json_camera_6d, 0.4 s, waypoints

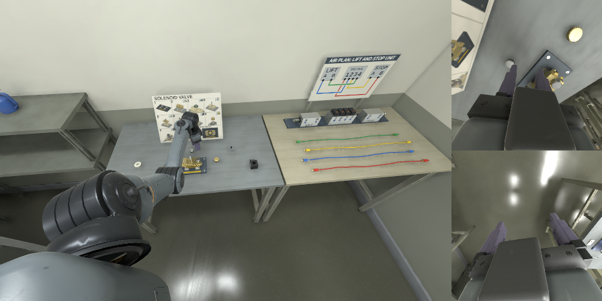R 341 727 237, 0 62 79, 41 72 -57, 94. L -178 -28 1027, 0 63 78, 51 67 -54, 41. Base. Head 66 52. Camera 879, 0 -62 -78
{"right": {"position": [0.341, 0.727, 0.237], "rotation": [0.913, -0.320, 0.252, 0.407, 0.717, -0.566], "gripper": 0.094}, "left": {"position": [-0.178, -0.028, 1.027], "rotation": [0.862, -0.396, 0.316, 0.507, 0.671, -0.541], "gripper": 0.041}, "base": [0.000, 0.000, 0.000], "head": [1.151, 0.902]}

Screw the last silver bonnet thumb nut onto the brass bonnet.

{"right": {"position": [0.341, 0.727, 0.237], "rotation": [0.913, -0.319, 0.253, 0.407, 0.717, -0.566], "gripper": 0.094}, "left": {"position": [-0.217, -0.028, 1.065], "rotation": [0.643, -0.597, 0.479, 0.766, 0.505, -0.398], "gripper": 0.041}, "base": [0.000, 0.000, 0.000], "head": [1.151, 0.902]}
